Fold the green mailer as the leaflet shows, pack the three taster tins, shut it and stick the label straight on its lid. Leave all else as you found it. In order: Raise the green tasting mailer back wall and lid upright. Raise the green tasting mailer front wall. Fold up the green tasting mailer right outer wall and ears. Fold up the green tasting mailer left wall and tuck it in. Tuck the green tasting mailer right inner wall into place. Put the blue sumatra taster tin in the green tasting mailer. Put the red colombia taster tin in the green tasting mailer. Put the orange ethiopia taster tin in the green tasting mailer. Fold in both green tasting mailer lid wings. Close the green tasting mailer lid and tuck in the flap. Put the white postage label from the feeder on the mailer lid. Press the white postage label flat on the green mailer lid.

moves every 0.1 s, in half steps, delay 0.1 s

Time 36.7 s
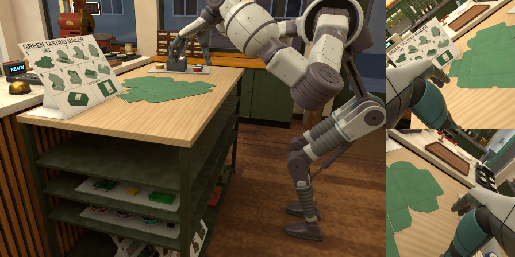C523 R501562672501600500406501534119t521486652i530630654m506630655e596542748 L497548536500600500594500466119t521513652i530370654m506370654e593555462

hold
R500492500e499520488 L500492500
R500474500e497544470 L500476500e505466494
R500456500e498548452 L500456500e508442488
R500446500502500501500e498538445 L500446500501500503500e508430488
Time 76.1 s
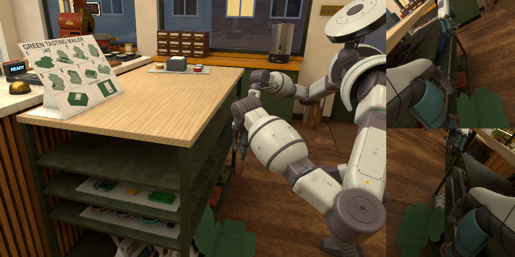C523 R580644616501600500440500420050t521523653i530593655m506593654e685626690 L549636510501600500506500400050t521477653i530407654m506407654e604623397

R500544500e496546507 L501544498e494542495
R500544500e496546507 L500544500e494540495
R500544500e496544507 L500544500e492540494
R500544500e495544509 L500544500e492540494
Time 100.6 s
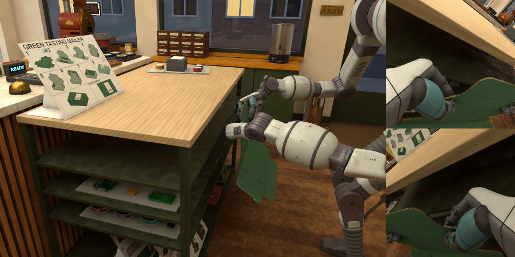C523 R569628593488549413407526527000t520545653i533561653m505566654e714602649 L554628542536549579593475473000t521448652i529431654m506428653e648601418

Rt505526490i496482491m501497499e501488503 Le499488497
hold
R500498500i497480490 L500498500t506477490i501516493m500506497
Ri499478489
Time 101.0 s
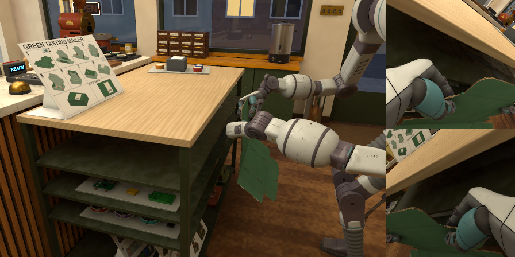C523 R570627593488549413407526527000t519546653i528562653m506566655e715599649 L554627541537549579593475473000t521448652i529431654m506428653e648598418

hold
hold
R500476500 L500476500
R500454500t506525490i497480489 L500454500501502498500
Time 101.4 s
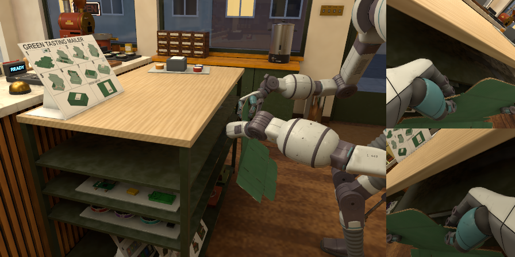C523 R570626593488548413407526527000t520545653i531561653m506566655e715599649 L554626541537549579593475473000t522448652i531432654m506428653e648598418

R500426500500500500500 L500426500
R500416500 L500414500
R499404502 L499404502
R499404502 L499406502
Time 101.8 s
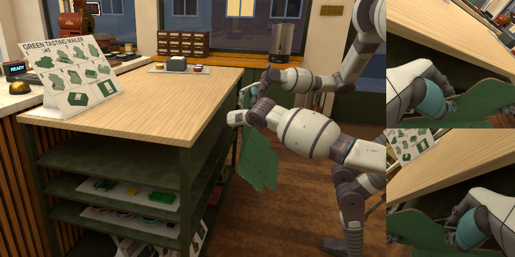C523 R570612593488548413408526528000t520545653i531561653m506566655e714597652 L554611541537549579593475472000t522448652i531431654m506428653e645596415

R499406502 L500406500
R499408502 L500406500
R499408502 L500408500
R499406502 L499406502
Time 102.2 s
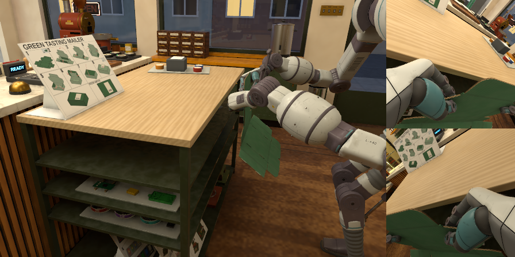C523 R570593593488549413408526528000t520545653i531561653m506566655e709594658 L554593542537549579593474473000t522448652i531431654m506428653e639592413

R499404502 L500406500
R499404502 L500404500
R499404502 L500404500
R502406501 L497406501
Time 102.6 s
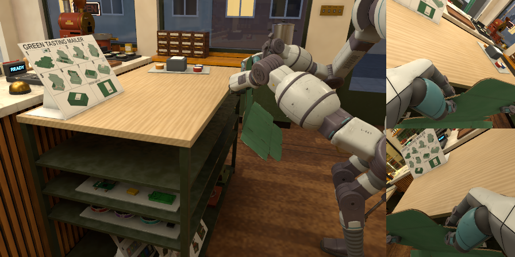C523 R569574593488549413408526528000t520545653i531561653m506566655e703590663 L554574542537549579593475473000t522448652i531431654m506428653e631588412

R501406503 L497406501e450480506
R499404502t507525490i497479489 L498406499501500498500
R498404504 L500404500
R498404504 L497404501
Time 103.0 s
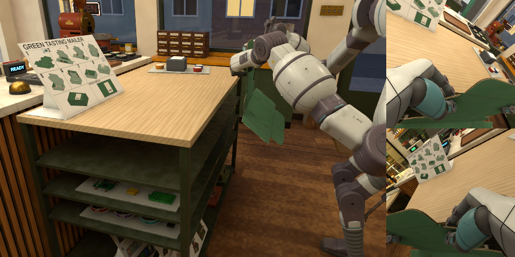C523 R569555594488549414408526528000t520545653i531561653m506566655e694584668 L554555542537548580593474473000t522448652i531431654m506428653e621583412

R488410505 L487410504501502498500
R472420511 L471420508
R446444518498498499500 L445444515
R425468525 L424468522
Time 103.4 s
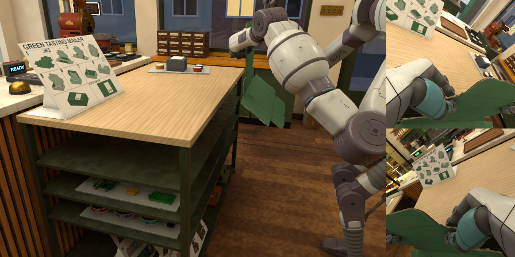C523 R566537595488549414408526528000t520545653i530561653m506566655e682577673 L551537543537548579592474472000t522448652i531431654m506428653e609576415

R411490529e429492485 L410492528499500497500
R409500530498500499500 L407500529500500496500
R409506530 L410506528
R409506530t507525491m499498500 L410506528
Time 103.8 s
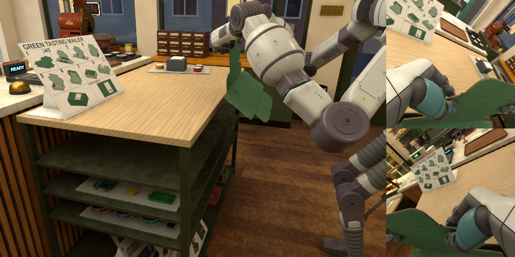C523 R548535600490548413408528526000t520545653i530561653m506566655e667574671 L533535549539547579592472472000t522448652i531431654m506428653e596573425

R411506529501502498500 L410506528
R411508529 L408508527498498499500
R410510528 L410512528499498497500
R410516528500500500500 L410518528
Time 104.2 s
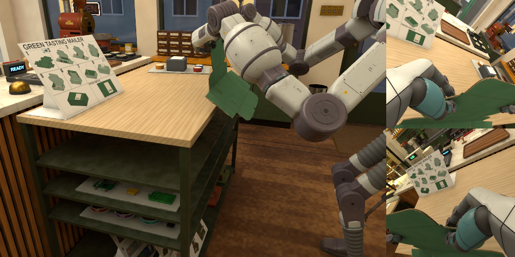C523 R530536606490548413408529527000t520545653i530561653m505566655e654571667 L515536554539548579591471472000t522448652i531431654m506428653e587570435

R410524528499500497500 L410526528499498497500
R412534527498502495500 L410532526498498495500
R413540526497502492500 L413538526497498492500
R416544525497502492500 L418546526497498492500
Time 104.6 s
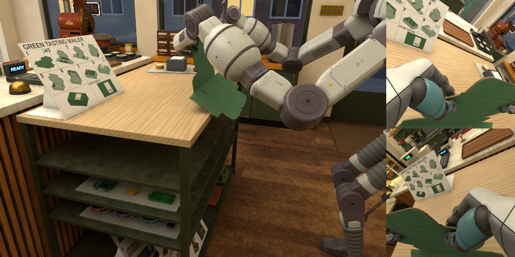C523 R513541611492547412409533526000t520545653i530561653m505566655e642567662 L498540560541547578590467472000t522448652i531431654m506428653e579567446

R421550523499502493500 L420550525497498492500
R427554521499502493500 L426554523496498494500
R440550517 L438550520496498494500
R453542512500502496500 L453544514
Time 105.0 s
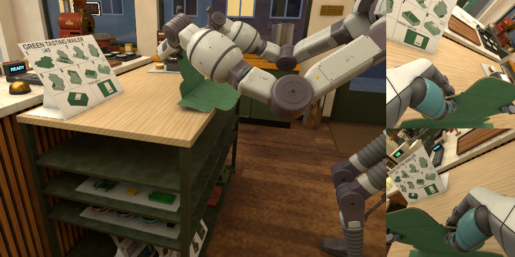C523 R497550616495546411411539525000t520545653i530561653m505566655e631562657 L482550564544546577588462473000t523448652i531431654m506428653e573562458

R466538510 L465538511499498497500
R474532507501500498500 L475532510499498497500
R485524504 L486520506
R494510499500500500500i498477488m500501500
